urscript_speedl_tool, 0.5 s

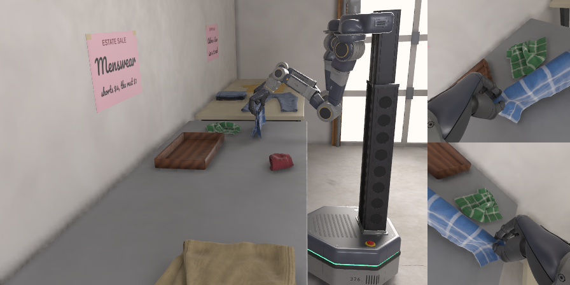R 246 464 2188, -4 100 1, -98 -4 18, 0, tips 16 42 123, 22 55 125, 4 54 124, -12 50 122, -27 52 109. L 203 464 1967, -5 100 1, 98 5 -21, 0, tips 16 -42 123, 21 -56 125, 4 -53 124, -13 -50 122, -28 -52 109. Base. Camera 1357, -2 30 95, 100 5 0

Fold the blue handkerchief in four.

speedl(in_tool([-0.017, 0.080, -0.013, 0.06, 0.00, 0.00]), a=5) # right
rq_move(255) # right
set_thumb([0.000, 0.000, 0.000]) # right
set_index([0.000, 0.000, 0.000]) # right
set_middle([0.000, 0.000, 0.000]) # right
set_ring([0.000, 0.000, 0.000]) # right
set_little([0.000, 0.000, 0.000]) # right
speedl(in_tool([0.014, -0.080, -0.014, -0.07, 0.00, 0.00]), a=5) # left
rq_move(255) # left
set_thumb([0.001, -0.002, -0.001]) # left
set_index([-0.001, 0.002, -0.001]) # left
set_middle([0.000, 0.000, 0.000]) # left
set_ring([0.000, 0.000, 0.000]) # left
set_little([0.000, 0.002, 0.000]) # left
set_base([0.000, 0.000, 0.000])
